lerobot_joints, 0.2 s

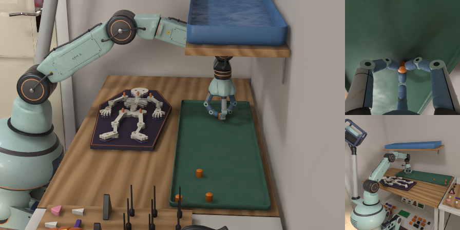R joints 0 36 57 0 73 22, 638 -1 11, 0 0 -100, 93 -38 0, 13, tips 0 -15 132, 12 7 132, -13 7 132. Torso joints 28. Base. Camera 561 -1755 745, -5 92 -38, 100 6 1
{"j1.pos": 0.1, "j2.pos": 36.0, "j3.pos": 57.4, "j4.pos": -0.2, "j5.pos": 72.6, "j6.pos": 22.1, "grip.pos": 9, "thumb_x.pos": 0.0, "thumb_y.pos": -14.6, "thumb_z.pos": 131.7, "index_x.pos": 12.5, "index_y.pos": 7.1, "index_z.pos": 132.0, "middle_x.pos": -12.8, "middle_y.pos": 7.1, "middle_z.pos": 131.5, "t1.pos": 28.1, "forward.pos": 0.0, "left.pos": 0.0, "turn_left.pos": 0.0}

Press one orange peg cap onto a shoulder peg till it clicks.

{"j1.pos": 0.1, "j2.pos": 36.0, "j3.pos": 57.3, "j4.pos": -0.2, "j5.pos": 72.6, "j6.pos": 22.1, "grip.pos": 0, "thumb_x.pos": 0.0, "thumb_y.pos": -9.5, "thumb_z.pos": 128.5, "index_x.pos": 4.6, "index_y.pos": 2.7, "index_z.pos": 126.6, "middle_x.pos": -5.3, "middle_y.pos": 2.8, "middle_z.pos": 126.4, "t1.pos": 28.1, "forward.pos": 0.0, "left.pos": 0.0, "turn_left.pos": 0.0}
